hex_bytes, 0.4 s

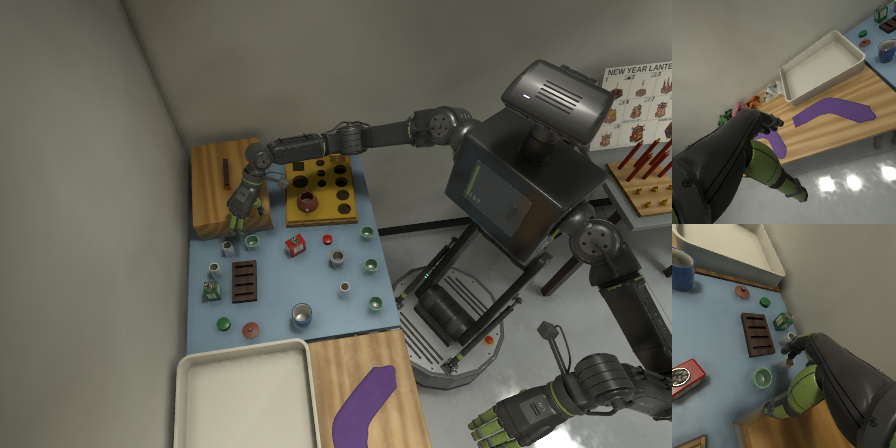R -263 1109 725, 1 100 0, -58 0 -82, 80, tips 15 -1 124, 24 95 125, 6 94 125, -10 40 66, -21 39 60. L 316 893 140, 1 100 0, 94 -1 35, 96, tips 15 12 123, 21 -106 124, 4 -106 125, -13 -107 122, -28 -104 102. Base. Camera 1236, 0 84 54, 100 0 0

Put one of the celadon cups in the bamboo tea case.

7E687DA7D7FF8027F32A98008008008008008008008008008008008008008008008038067FC800800800000800800800800800800800800800800800800800800800800800800
